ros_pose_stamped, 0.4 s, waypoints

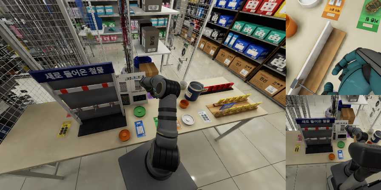R 501 -280 124, 38 -75 -54, -66 19 -72, 9, tips 15 24 91, 15 55 91, 5 37 63. Base. Camera 11 121 764, 61 -32 -73, -46 -89 0
pose: {position: {x: 0.5007, y: -0.2804, z: 0.1238}, orientation: {x: 0.423, y: -0.770, z: 0.477, w: 0.014}}
gripper: {position: 0.0093}
thumb: {thumb_x: 0.0147, thumb_y: 0.0238, thumb_z: 0.0905}
index: {index_x: 0.0150, index_y: 0.0546, index_z: 0.0914}
middle: {middle_x: 0.0049, middle_y: 0.0368, middle_z: 0.0626}
base: {forward: 0.0000, left: 0.0000, turn_left: 0.000}

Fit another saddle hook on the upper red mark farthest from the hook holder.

pose: {position: {x: 0.5404, y: -0.3609, z: 0.0811}, orientation: {x: 0.367, y: -0.793, z: 0.483, w: 0.052}}
gripper: {position: 0.0090}
thumb: {thumb_x: 0.0144, thumb_y: 0.0233, thumb_z: 0.0903}
index: {index_x: 0.0155, index_y: 0.0547, index_z: 0.0915}
middle: {middle_x: 0.0054, middle_y: 0.0372, middle_z: 0.0627}
base: {forward: 0.0000, left: -0.0001, turn_left: 0.000}
